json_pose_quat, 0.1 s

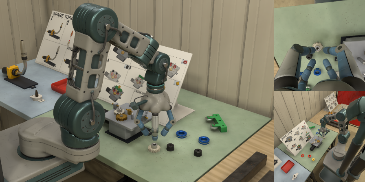R 408 -165 908, 0 0 -100, 71 70 0, 39, tips 0 -29 157, 29 0 157, 0 29 158, -30 0 158. Base. Camera -474 -1022 1631, 62 66 -42, 73 -68 -1
{"arm": {"position": [0.408, -0.165, 0.908], "rotation": [0.000, 0.384, 0.923, 0.001], "gripper": 0.039, "thumb": [0.000, -0.029, 0.157], "index": [0.029, 0.000, 0.157], "middle": [0.000, 0.029, 0.158], "ring": [-0.030, 0.000, 0.158]}, "base": [0.000, 0.000, 0.000]}

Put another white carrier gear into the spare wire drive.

{"arm": {"position": [0.402, -0.170, 0.909], "rotation": [0.000, 0.400, 0.916, 0.001], "thumb": [0.000, -0.030, 0.158], "index": [0.030, 0.000, 0.157], "ring": [-0.029, 0.000, 0.157]}}
